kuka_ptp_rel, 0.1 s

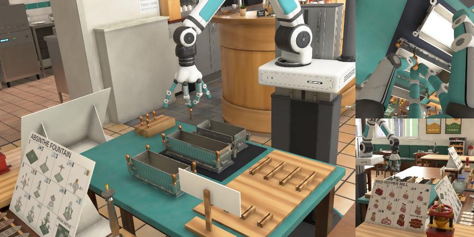R joints 29 19 114 -1 47 -89, 475 -235 1032, 0 -1 -100, 50 86 -1, 7, tips 0 -11 145, 93 -30 144, 7 10 146, -7 9 146, -89 -29 145. Torso joints 745. Base. Camera 1520 599 1497, -70 -61 -37, -62 78 -9

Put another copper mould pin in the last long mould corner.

PTP_REL {A1 -3.42, A2 -0.81, A3 1.24, A4 -0.01, A5 -0.43, A6 3.43}
GRIP(9.3)
